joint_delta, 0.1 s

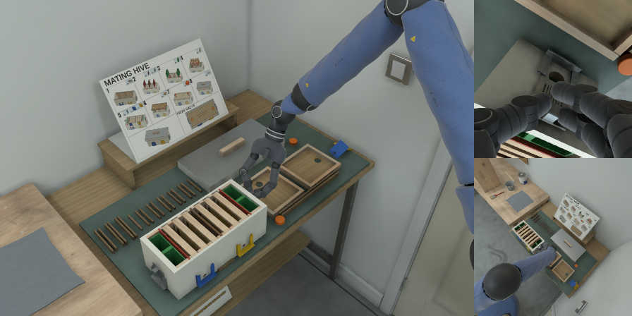R joints 9 132 -87 104 23 36 -27, 271 -904 127, 48 18 -86, -62 76 -18, 2, tips 0 -13 177, 15 8 177, -15 15 179. Torso joints 624. Base. Camera 818 -18 1189, -36 -65 -66, -87 49 -1

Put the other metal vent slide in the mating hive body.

R496494501496502501501498t500504498i500500500m500493497 B500500500
